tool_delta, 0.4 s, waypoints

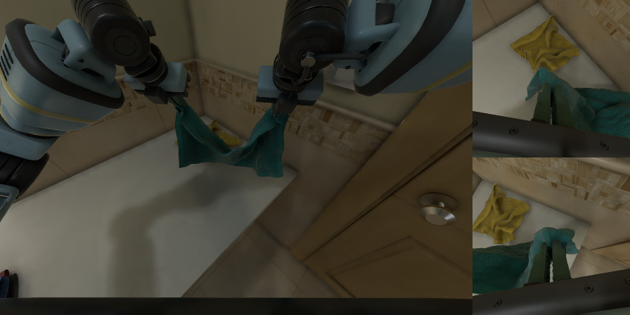R 102 198 356, 6 82 57, 99 2 -13, 6. L -151 198 397, 7 81 58, 99 0 -13, 5. Base. Head 0 46. Camera 1331, 0 72 70, 100 0 0

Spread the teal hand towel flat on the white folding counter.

R542521488508506487501 L511503466509504487495 B500500500
